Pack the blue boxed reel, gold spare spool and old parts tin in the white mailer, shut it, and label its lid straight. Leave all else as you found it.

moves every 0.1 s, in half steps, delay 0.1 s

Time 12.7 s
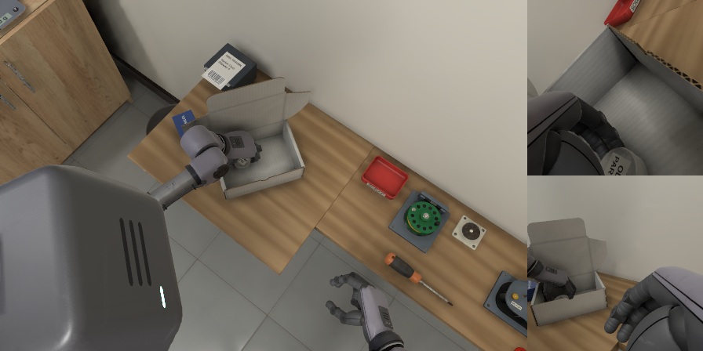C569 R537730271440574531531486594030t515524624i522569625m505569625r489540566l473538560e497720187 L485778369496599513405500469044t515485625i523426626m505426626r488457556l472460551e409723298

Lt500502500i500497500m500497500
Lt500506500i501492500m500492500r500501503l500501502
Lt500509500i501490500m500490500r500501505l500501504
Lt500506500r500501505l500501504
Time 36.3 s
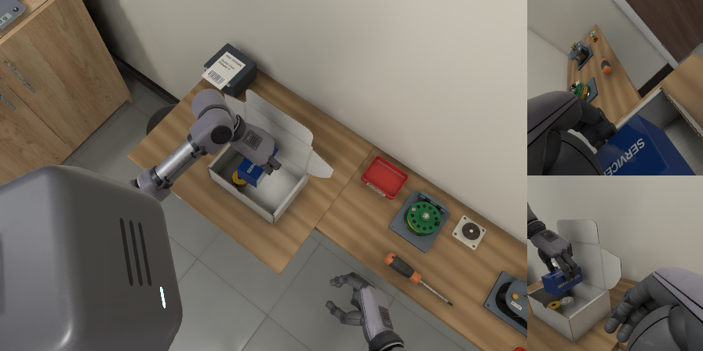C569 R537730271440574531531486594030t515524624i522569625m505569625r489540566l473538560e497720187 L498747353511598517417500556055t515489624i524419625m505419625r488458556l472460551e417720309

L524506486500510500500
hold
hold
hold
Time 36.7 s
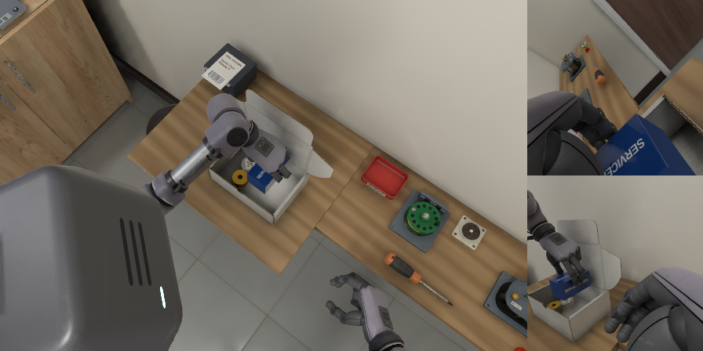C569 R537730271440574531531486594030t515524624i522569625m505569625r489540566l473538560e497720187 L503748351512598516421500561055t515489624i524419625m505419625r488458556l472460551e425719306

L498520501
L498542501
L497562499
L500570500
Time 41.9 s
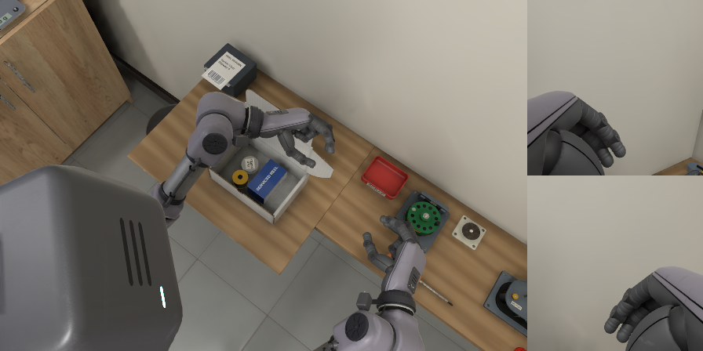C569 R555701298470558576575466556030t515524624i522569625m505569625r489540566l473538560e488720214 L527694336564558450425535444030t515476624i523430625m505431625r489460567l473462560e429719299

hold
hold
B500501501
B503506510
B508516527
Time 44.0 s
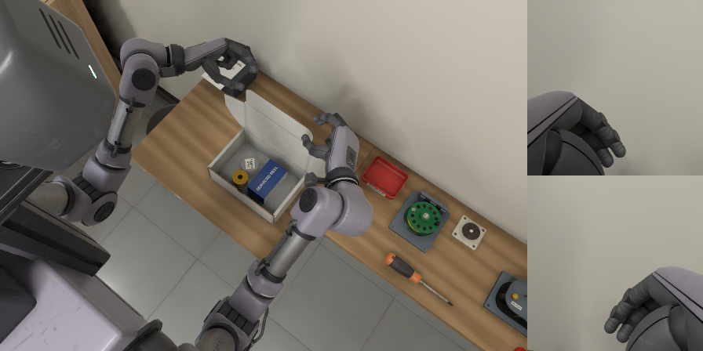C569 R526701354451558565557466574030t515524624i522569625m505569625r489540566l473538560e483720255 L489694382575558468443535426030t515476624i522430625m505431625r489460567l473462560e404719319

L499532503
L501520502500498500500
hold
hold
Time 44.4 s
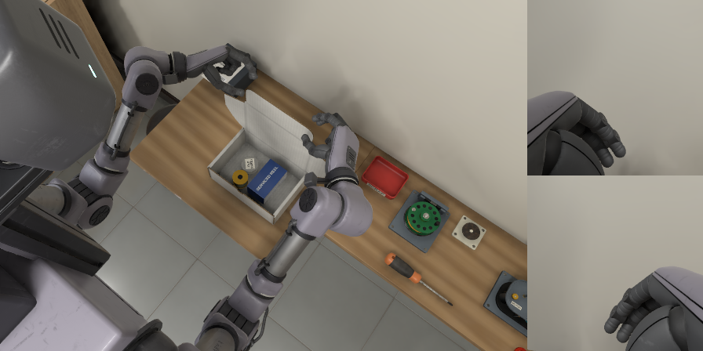C569 R526701354451558565557466574030t515524624i522569625m505569625r489540566l473538560e483720255 L489701383576557469443535426030t515476624i523430625m505431625r489460567l473462560e402720318

hold
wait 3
L501500497
hold
hold
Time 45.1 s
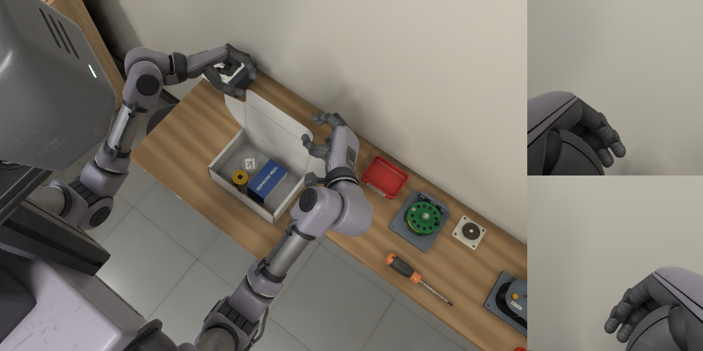C569 R526701354451558565557466574030t515524624i522569625m505569625r489540566l473538560e483720255 L489701383576558469443535425030t515476624i523430625m505431625r489460567l473462560e402720317

hold
R497512506 L506512499
R493526511502500499500t500501500i500499500m500498500 L513526495502500499500t500499500i500501500m500501500
R488534516503500498500t500505500i500495500m500495500 L517534493503500498500t500496500i500504500m500504500
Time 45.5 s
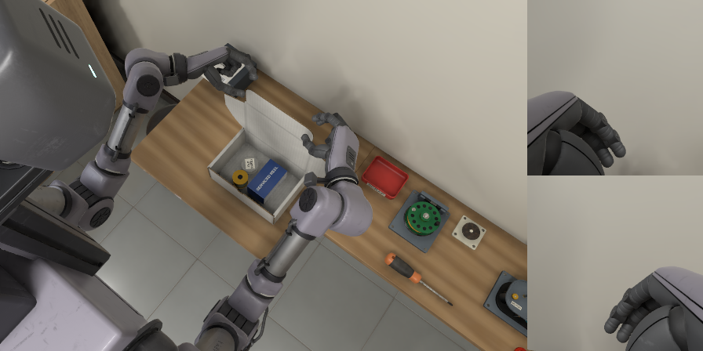C569 R526701354451558565557465574030t515524624i522569625m505569625r489540566l473538560e483720255 L489701383576558469443535425030t515476624i523430625m505431625r489460567l473462560e403721317

R488536516m500495500 L516534491m500504500
R490532515502500499500t500504500i500495500m500495500 L515532494502500499500t500496500i500504500m500505500
R492526514t500504500i500495500m500495500 L513526495502500499500t500496500i500504500m500505500
R493516508502502499500i500495500m500495500 L507518496502500499500i500504500m500505500
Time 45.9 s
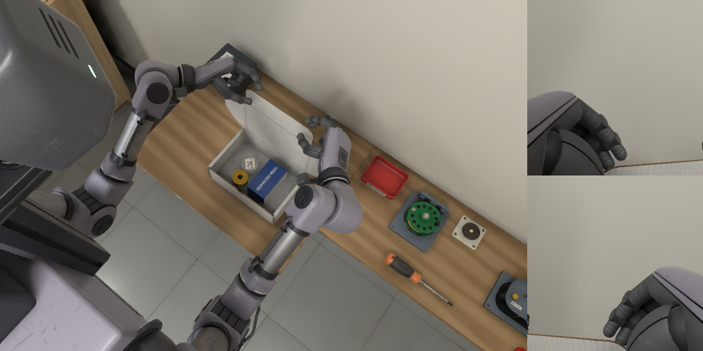C569 R523709357451557566557464574020t515529624i522564625m505564625r489540566l473538560e478720255 L493709381576557470443537426022t515472624i522434625m505435625r489460567l473462560e404721312

Rt500504500i500495500m500495500 Lt500497500i500505500m500505500
R500502500t500504500i500495500m500495500 Lt500497500i500505500m500505500
Rt500504500i500495500m500495500 Lt500496500i500505500m500505500
Rt500504500i499494500m500495500 Lt500496500i500505500m500505500
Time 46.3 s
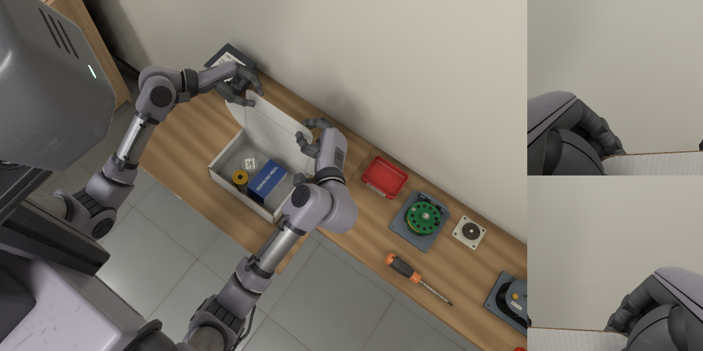C569 R522711359452557567557463573011t515533624i521559625m505558625r489540566l473538560e476720256 L494711380576557470444537426013t515468624i522439625m505441625r489460567l473462560e405721311

R499500498501500497500t500504500i499494500m500495500 L500500500502500499500t500496500i500505500m500505500
R495500491509500492500t500504500i500498500m500496500 L494500494509500492500t500496500i500505500m500505500
R489502485519500485500t500506498i500496498m500498498r500500499l500500499 L488502486519500485500t500496500i500505500
R486506483525500479500t501514494i499492496m500495496r500500497l500500497 L485506481525500479500t500494498i500503498m500502498r500500499l500500499
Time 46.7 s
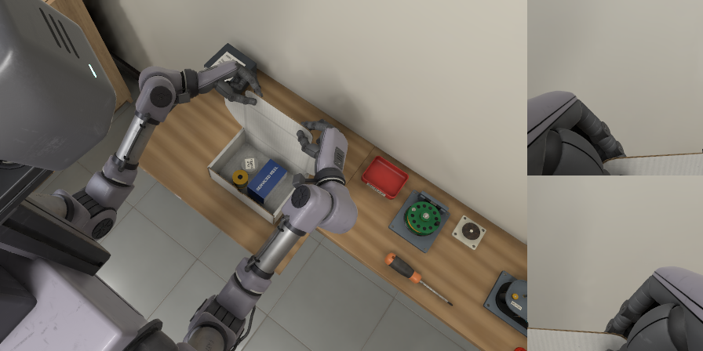C569 R522711358453556568556459572002t515536625i521554626m505551626r489540566l473538560e476721254 L494711380578556472444541428002t515464624i521445626m505448625r489460567l473462560e404722310

R487508485527498478500t502519492i499488495m500493495 L487508482527502478500t501487495i499507496m500504497r500500497l500500497
R490510487528498480500m500494497r500500497l500500498 L489510485527502478500t502482492i499511494m500507495
R490512487528500480500i499487495m500494497r500500497l500500498 L490512487527500478500t501484493i499512495m500507496r500500497l500500497
R488518484528500480500l500500498 L488518486527500478500t501485494i499514495m500507496r500500497l500500498
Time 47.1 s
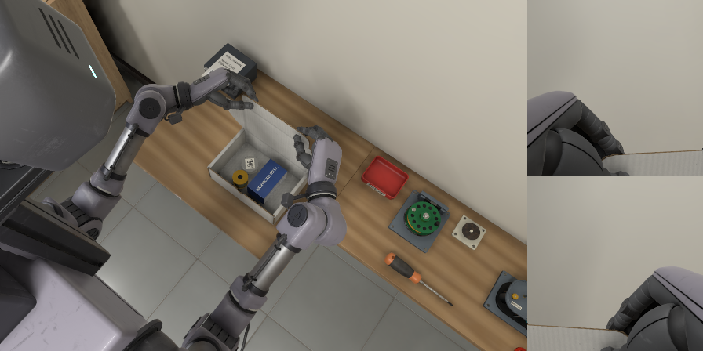C569 R520712355461549578548438562000t516539623i521555626m505550623r489540563l473538557e473723246 L491712377586548482452562438000t516460623i521444625m505450624r489460564l473462557e395724306

R486524483527500478500t500516494i499486494r500500497l500500498 L486522483528500480500m500507497r500500497l500500498
R484532479525500479500 L484530479526500481500t500486495r500500497l500500498
R483538478525498479500t499514495i499485494r500501497l500501498 L483538478526500481500
R480544477526498481500 L482544476526500481500m500509495r500499497l500499498
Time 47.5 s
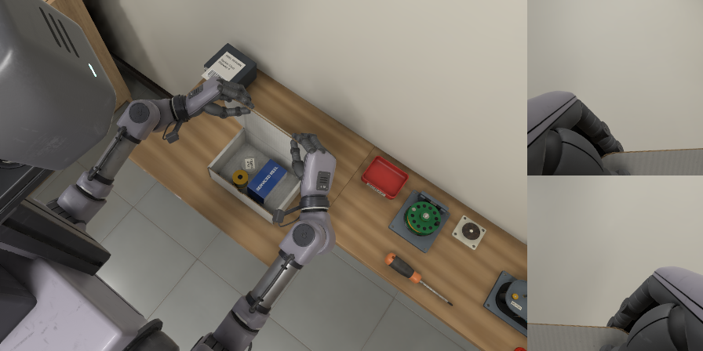C569 R517715352468538587537421548000t517541623i521555626m505551624r489540559l473538554e475724236 L489714374592537491463580452000t517459623i521445626m505449625r489460561l473462555e386724305

R482544476528498480500i499488495m500490495r500501498l500501498 L482544476525500479500i499510496l500499498
R485542481528500480500t502516493i499491496r500501498l500501498 L485544481525502479500
R489542485527500478500 L488542486527502478500t502483493i499507497m500511494r500499498l500499498
R494538490524498482500i499493497r500501499l500501499 L491538492525500479500
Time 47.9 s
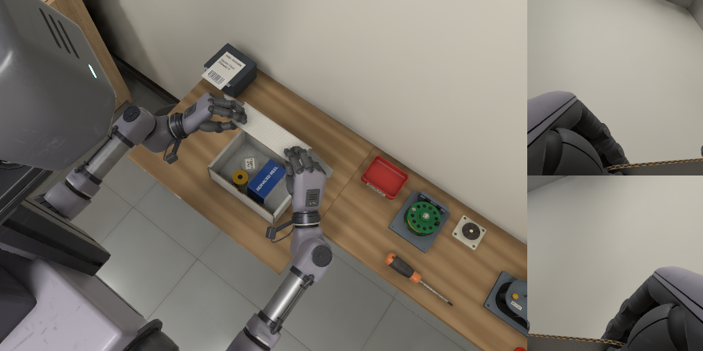C569 R514723348473524593524408531000t514538624i521551624m505553625r488541557l473539552e481724228 L486723369597524497476592469000t514461624i521449624m505447625r488459558l473462552e378724308

R495534491519498485500i500494498m500490495r500501500 L493534495519500485500i500505498m500511495r500499499l500499499
R497514495502498499500 L495512496502502499500
R499488498481498515500t503514495i500496498m500491496 L497488499483502514500t504487495i500504498m500510496
R500474500469498522500t501504499i500498499m500496499 L500474500472502523500t501496499i500501500m500504499
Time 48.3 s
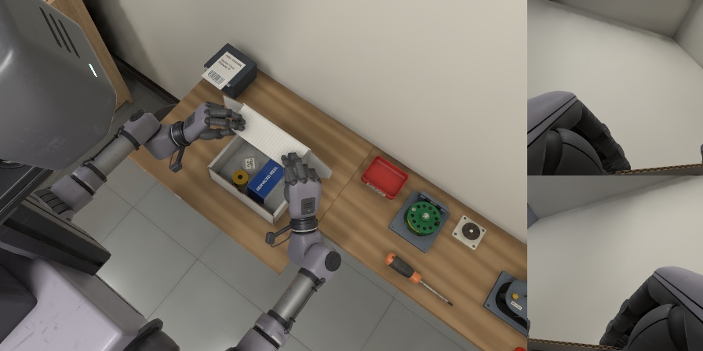C569 R513727347475515596515403519000t513538624i521550624m505555625r488543556l472540551e484724230 L485727368599514499486597481000t513462624i521450624m505445626r488458556l472460551e379723312

R504470502467500523500t500499500i500500499m500500501 L503468505469502527500t500501500i500499500m500499500
R512466505468500525500t500499500m500501500 L502466512469500527500
R519466501472502523500t500499500i500501500m500502500 L495466519472498523500i500499500m500498500
R532476484481502515500t500499500i500501500 L477476529480498514500t500501500i500499500m500498500
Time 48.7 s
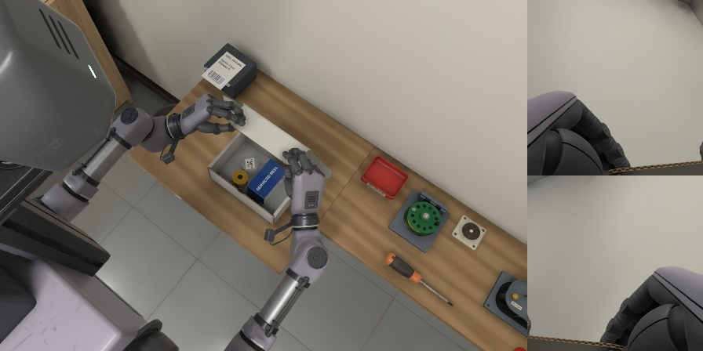C569 R514721347470531590530413540002t513536624i521552624m505555626r488543556l472540551e478725228 L485721369595531493469587462002t513464624i521448624m505444626r488458556l472460551e377724305

R547490469492502509500t500497500i500503500m500503500 L460490539488498507500t500503500i500497500m500496500
R561504465493504511500t501494500i501510500m500507500r500499503l500499502 L453504550487496505500t500507500i501489500m500493500r500501503l500501503
R567512469488506519500t501491500i501516500m500510500r500499505l501498505 L454510556479494507500t501509500i501487500m500491500r500501505l500501504
R563516480484508525500t501490500i501514501m500510500r500499505l501498506 L464514558473492509500t501510501i501487501m500491500r500502506l500501505
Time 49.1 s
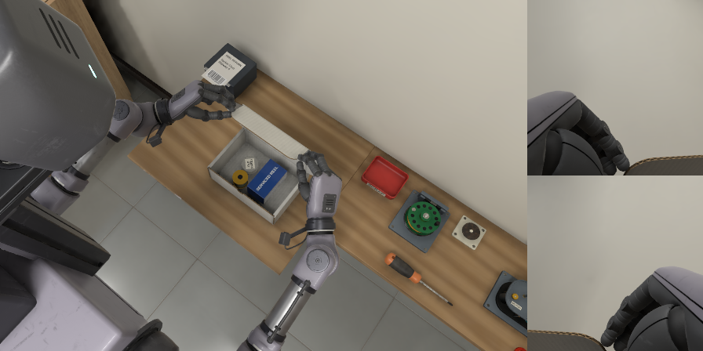C569 R523719342468537587539421548009t513533624i521556624m505559625r488542557l472540551e484724222 L477719377592537491464579450010t513467624i521444625m505440626r488458557l472461552e370723310

R560518489482512529500t501494500r500499505l500499505 L473518554467490512500t501506501r500501506l500501505
R557518491481512531500i500502501r500499505l500500503 L480520553466488513500t501503500l500501504
R555518492481512531500r500499504l500500502 L479520551466488513500r500500503
R553520493480510530500 L481522548466488513500
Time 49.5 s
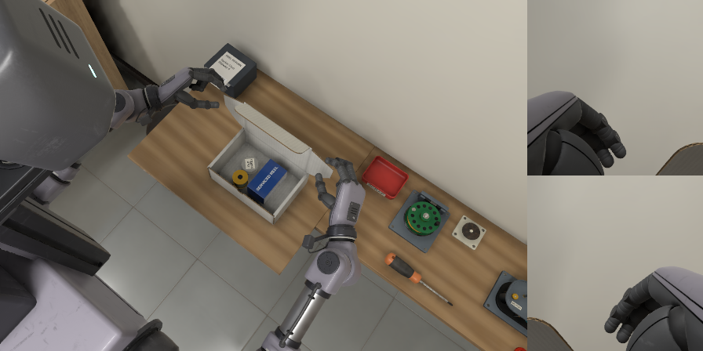C569 R536723338466541584557438554030t515525624i523570625m505569625r489541564l473538558e490722220 L471722389590541488462562432029t514475625i522431625m505431626r489460564l473462558e367721316

R548524496480510530500l500500501 L485524546466490513500l500500501
R538528499479508532500 L489528536465492511500
R526532501479506532500 L493532527465494511500
R514538504481504531500 L500538516464496514500
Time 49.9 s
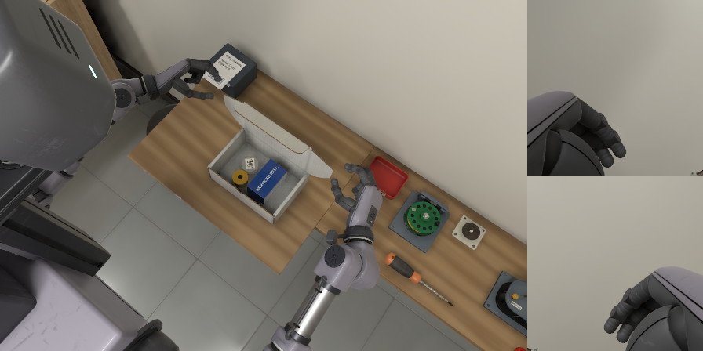C569 R546728337461545580572461557030t515524624i522569626m505569625r489540566l473538559e495722223 L467727398588545482463540416030t515476624i522431626m505431626r489460566l473462559e368720320

R507538505482502529500 L506540506466498513500
R501534506484500525500 L507534501473500509500
R499524505489500518500 L504524500481500506500
R498514504494500510500 L503512501490500503500
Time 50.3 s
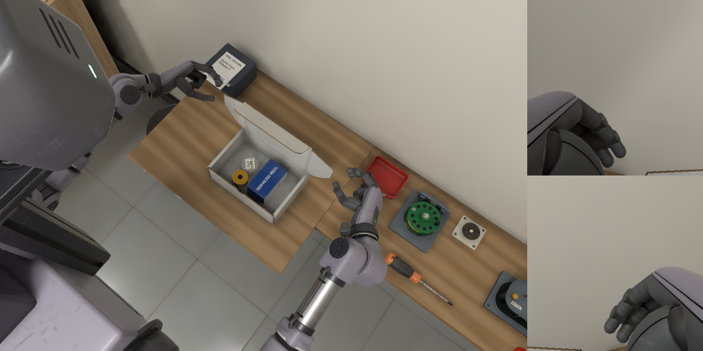C569 R548735338452546575579485560030t515524624i522569626m505569625r489540566l473538559e496721227 L467735400584546472462515409030t515476624i522431626m505431626r489460566l473462560e373720322

hold
hold
L499500498500500500500
R498500501500502500500 L501500497498500501500
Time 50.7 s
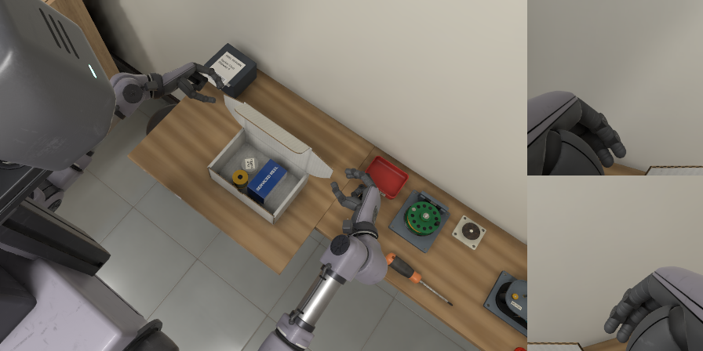C569 R548737338450546574579490560030t515524624i522569626m505569625r489540566l473538559e496721228 L468737400584546470462511408030t515476624i522431626m505431626r489460566l473462560e374720322

R491500508498508508500 L511500491491492500500
R478502515497514518500t500501500i500497500m500498500 L521502484481484499500t500499500i500502500m500502500
R472504520496518525500t500504500i499494500m500495500 L527504478474480499500t500495500i499506500m500506500
R469504522494520526500m500495500 L527504475474480499500
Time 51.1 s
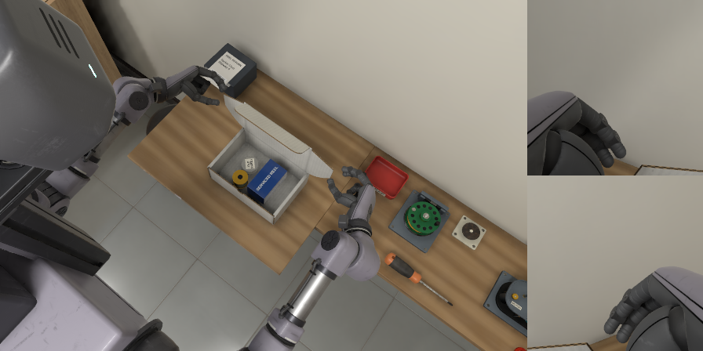C569 R545737340452543576584498554028t515525624i522568626m505568625r489540566l473538559e492723231 L470737397586543472469502405028t515475624i522432626m505432626r489460566l473462560e377722318

R471502521493518525500t500504501i499494500m500495500 L527502478474480499500t500496500i499506500m500506500
R476502518496516521500t500503501i499494500m500495500 L523502480478484498500t500496500i499506500m500506500
R487502510498510513500t500504500i499494500m500495500 L515502489488490500500t500496500i499506500m500506500
Rt500506500i499494500m500495500 Lt500496500i499506499m500506499
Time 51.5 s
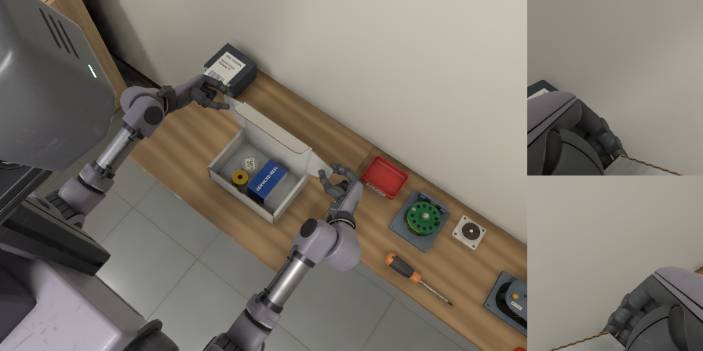C569 R540737344454538580589513544018t515529625i522561626m505562625r489540566l473538559e481724237 L475737394590538477480487403016t515470624i522439626m505439626r489460566l473462560e386724310

Rt500506500i499493500m500495500 L500500500t500496500i499506499m500506499
Rt500505500i499493500m500495500 Lt500496500i499506500m500500499
R498500501t500506499m500494499 Lt500496500m500499500
R498500501500502500500t501506498i500496498m500497498 L499500498499498498500t501495499i500501499m500504499
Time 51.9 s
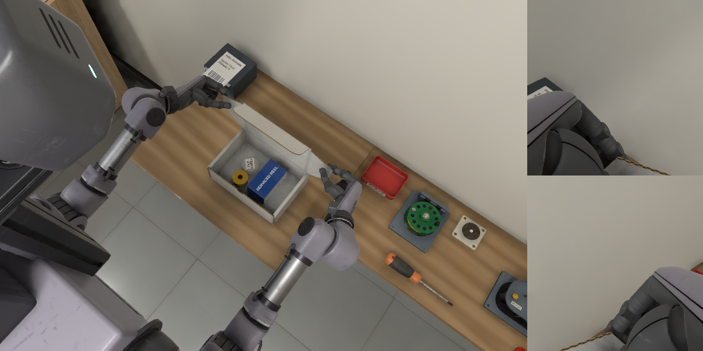C569 R539738345455537581589516542004t515535625i521552626m505556626r489540566l473538559e479724238 L476737393590538478482485403005t515465624i521447626m505443625r489460566l473462560e388724309

R496500498501512506500t502517494i499492496m500493496r500500498l500500498 L497502495494488497500t502486495i500505497m500511496r500500498l500500498
R492502493502522512500t504527488i499487494m500488493r500500497 L494502490488478495500t503476489i499510494m500516492r500500497
R489502488501528511500t504529487i499486494m500486493l500500497 L492502486491472496500t503474488i499511495m500515492l500500497
R489502488500528504500m500486492r500500497 L492502486495472499500t504474488i499511495m500516491r500500497
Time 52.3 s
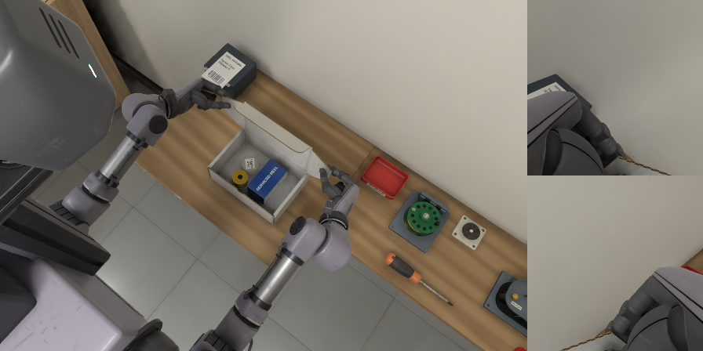C569 R538738344462534586592520533000t514538624i521550625m505555625r489540563l473538558e475724239 L475737392593534486492480402000t514462623i521450624m505445625r489460563l473462558e389724304

R490502490501518502500t506527487r500500497l500500498 L493502488498482501500r500500497l500500498
R491500492498508501500t506528487l500500498 L493502488498492501500l500500498
R491500492498502501500r500500497l500500498 L495502487m500517491r500500497l500500498
R488500491 L494502485498502501500
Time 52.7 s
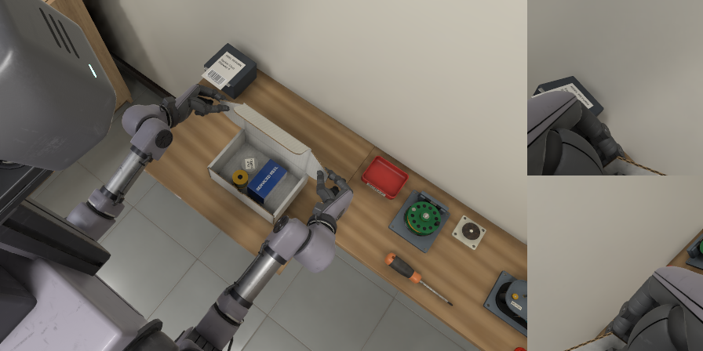C569 R537738343471534589595521523000t513539624i521549625m505555625r489540561l473538555e465724240 L474737390594534495503479402000t514461623i521450624m505445625r489460560l473462555e393724295

R483500491498498501500m500485492r500501497l500501498 L495500482498504501500r500499497l500499498
R480500493498496501500 L496500481498504501500
R479500496499492503500 L500500479498506501500
R480500497499490503500t507526488i499486493r500501499l500501498 L504500479498508501500r500499499l500499498
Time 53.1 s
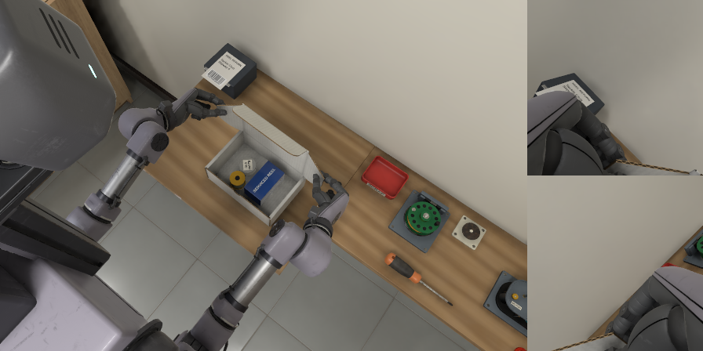C569 R533737340469535589595522524000t513539623i521550625m505555625r488541557l473539553e463724238 L473737386593535493501478402000t514461623i521450624m505446625r488459557l473461553e392724292

R485500502 L505500488497506499500
Lm500513493r500499499
Rm500488494r500501499l500501499
hold
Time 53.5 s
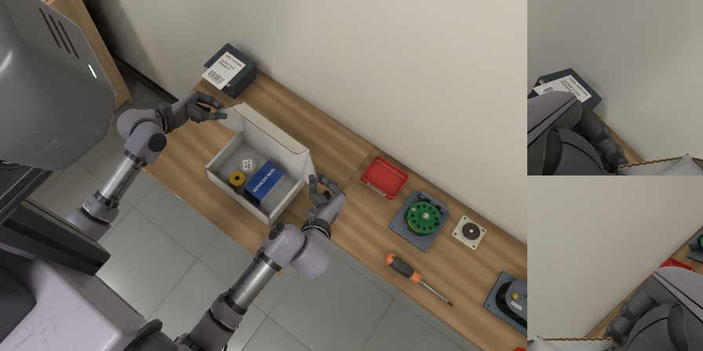C569 R531737339466535587594522527000t514539624i521550625m505553624r488542556l472540551e462724237 L473737384593535490498478403000t515462624i521450624m505447624r488458556l472461551e391724292

Rt504521491i499489495m500491496 L502502496500502500500t503480492i499507497m500510495l500499500
R489500504501496502500t501507498i500496499m500497499 L503502489500506500500t501493498i500503499m500504499
R479502503501492502500t500499500i500501500m500501500r500499501l500499501 L505502481500508500500t500501500i500499500m500499500l500501500
R476502502500490500500 L506502478499510498500l500501500
R476502502500490500500m500501500 L509502479499510498500t500500499i500499500m500498500
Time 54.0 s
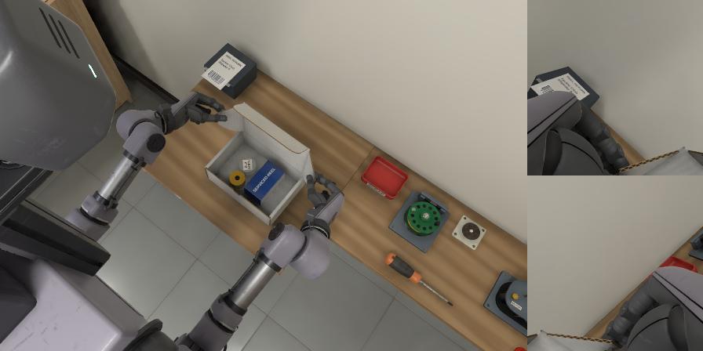C569 R530737339464535586593522530000t514537624i521551625m505554624r488543556l472540551e462724237 L473737383593535488495478402000t515464624i521449624m505447624r488458556l472460551e390724291

R480500505500490500500t501500500i500500499m500501500 L509500483500510500500i500499500
R481500504502488499500t500498499i500502499m500503500 L509500483501512502500t500500499i500497500m500497500
R481494499501480490500t501494499i501508499m500508500r500499503l500499502 L503494480510520501500t500503499i501491500m500492500r500501503l500501502
R478490494501472481500t501490499i501512499m500514501r500499505l500499504 L498492476518528503500t500507499i501486500m500487500r500501505l500501505
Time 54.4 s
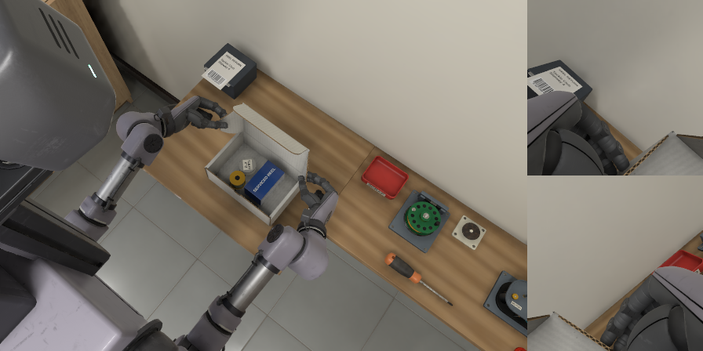C569 R525738339458535584591521536006t514534624i521554625m505556624r488542556l472539551e461724236 L474737379592536482489479403008t515468624i521446624m505444624r488458556l472461551e390724291

R475492493501470474500t501488500i502516499m500514501r500499505l500499505 L501492474525532504500t500512500i502483500m500486501r500501505
R476498498503470473500t500489501i502518499m500512501r500499506l500499505 L505496476527530503500t500512501i502482500m500488501r500501506l500501505
R477502499506472474500t500490501i502518499m500510501l500499504 L505500476526528501500t500511501i502483499m500490501r500501505
R478504498507474475500t500490501i502516499m500510501r500500503 L503504480526526501500t500510500i502484498m500491500l500500503
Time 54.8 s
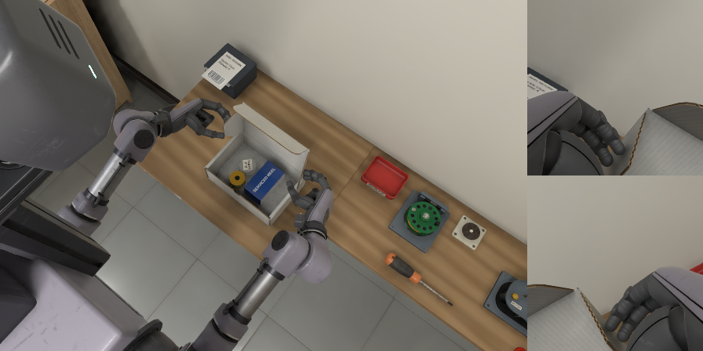C569 R521737338450542576585508552032t515524624i523571624m505570625r489541562l473538556e465724232 L474737374586541471472492404032t515477624i523428625m505430625r489459561l473462556e385725293

R484506496507476475500t500492500i501512499m500508500 L500506484527524499500i501488499m500493500r500500502
R492506493508476477500m500504500r500500501 L495506491524522498500i501494500
R507504489505476485500t500498500i500500501 L487504505515524498500i500500501m500498500
R522502485501476495500i500496502 L480502518506524499500i500504501
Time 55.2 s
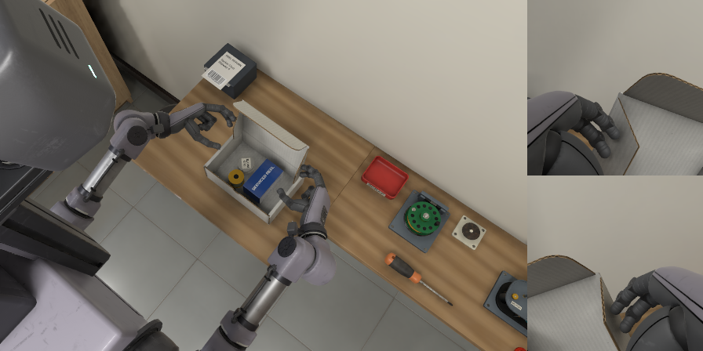C569 R517738337445548568574491566059t515513624i525593623m505581625r489540565l473537559e469725229 L474738370580548465455509411059t515488624i525408623m505420625r489460566l473462559e380725296

R532500491502478499500i499493502 L482500529502522499500i499506501
R535500494500478500500i499491501 L485500534500522500500i499506501
R543500499496474500500i499491501 L490500543499526503500i499505501
R550498504493470499500i499492501 L492498551499530507500i500504501
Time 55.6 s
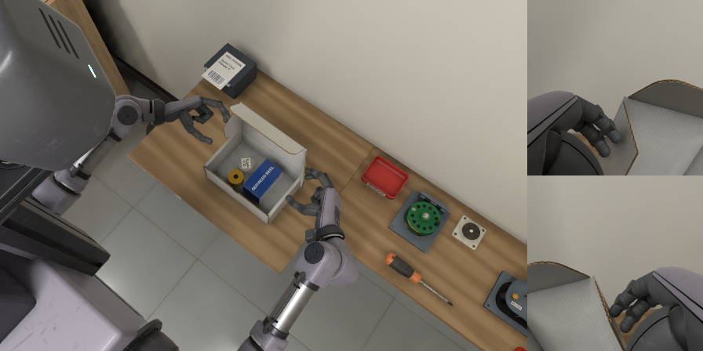C569 R522738334435549558560486579059t515511625i524588625m505582626r489540566l473537559e486724225 L469738374573549453439514422057t514489624i524414624m505418625r489460566l473462559e372723312

R552496514487472498500 L502496552498528513500i500503501
R545496523480474497500i500499500 L512496549496526521500
R536496528476476498500 L518496543496522525500i500501500
R535496533473478497500 L524496542497522527500
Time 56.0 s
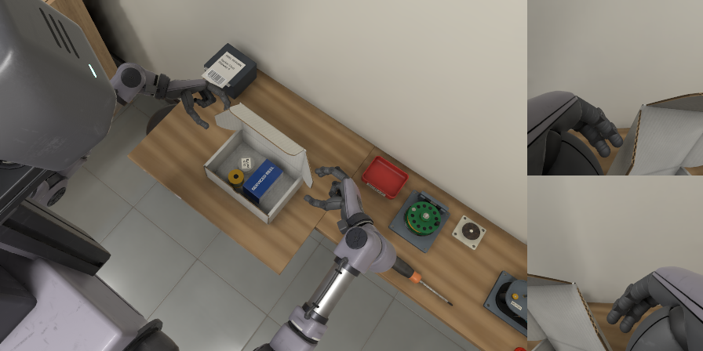C569 R532738336425554539542493590055t515511625i524581626m505582626r489540566l473537559e503719234 L469738384557554438424507436055t514489624i524418626m505418625r489460566l473462559e378718330

R528496541475480496500 L535498538499520526500
R520498551477484497500 L546496532499518523500
R505498553486490496500 L551496517499510514500
R493498545 L546498504
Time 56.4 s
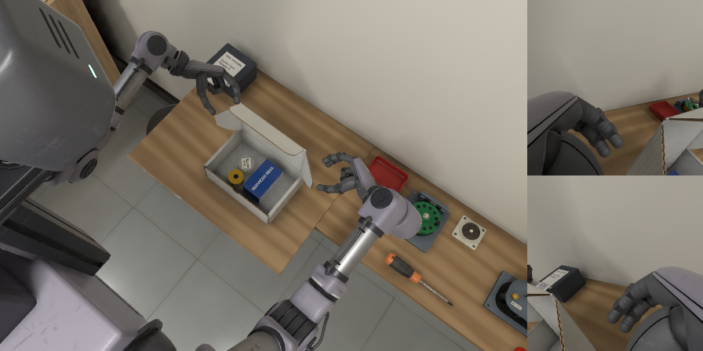C569 R538738344422561517528510595055t515512625i524581625m505582626r489540566l473537559e511711255 L475738392536561430415490448055t515488624i524418625m505418625r489460566l473462559e396711343

R491502524 L525504495501500502500
hold
R501500502500500500500
R500500500
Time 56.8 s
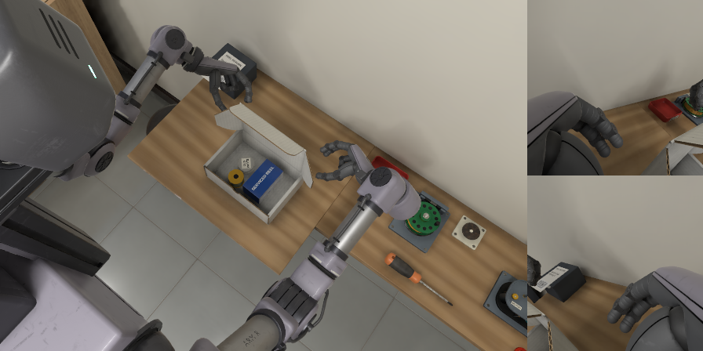C569 R537738350423562514527512596055t515512625i524582625m505582626r489540566l473537559e511708262 L481738392533562429415488449055t515488624i524418625m505418625r489460566l473462559e404708344

R497500499 L499500498
R483500494500502500500 L491500484500502500500
R466500489 L486500467
R455502489500502500500 L493502456500502500500
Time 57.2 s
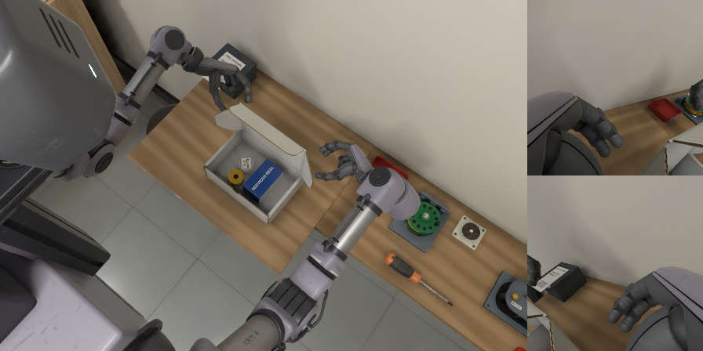C569 R536738350423562514527512596055t515512625i524582625m505582626r489540566l473537559e510709261 L481737391533562429414488450055t515488624i524418625m505418625r489460566l473462559e403709343

R453502494 L506502453501502497500t501500501
R455500502502500499500 L513502454508500493500
R456502507505500497500 L511504455514500488500
R454506501511500491500 L500510459521500484500
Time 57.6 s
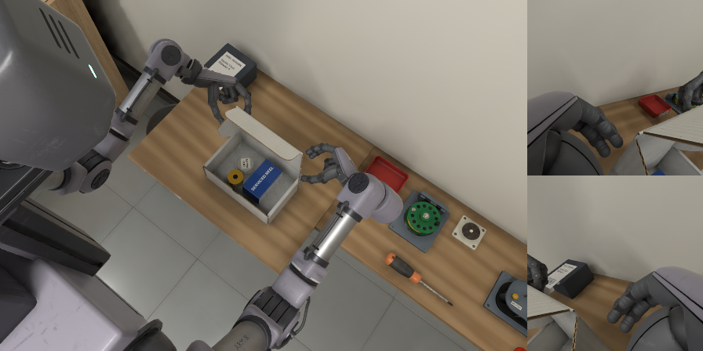C569 R528738348423562515528511595055t514511625i524582625m505582626r489540566l473537559e502714259 L481738383533563429414490450055t514488624i524418625m505418625r489460566l473462559e401714335

R460508491519500485500t502501500 L487512468525500479500
R467508482525500479500 L480514470530500476500t501500500
R473512476527502478500t502501500 L479516471530500476500
R477514476529502479500 L480518472527500475500
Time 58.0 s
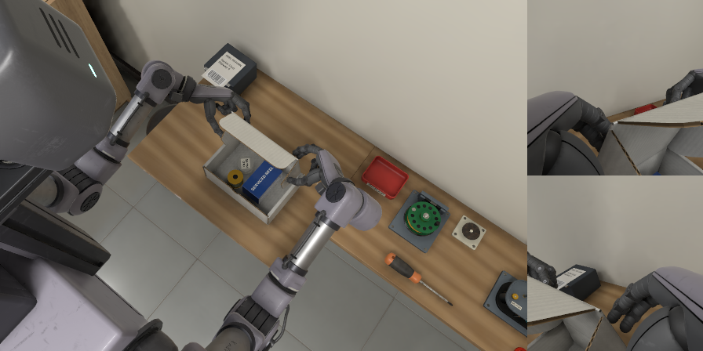C569 R519739348428566522528499596055t514511624i524582625m505582626r489540566l473537559e492719253 L480740376542569440414509450055t515488625i524418625m505418625r489460566l473462559e394720324

R478516478528500480500 L481520474527500475500
R481518479528500480500 L482524476528500477500
R481522479528500480500 L483526478528500477500
R483524478528500477500t502501500 L484528479530500476500
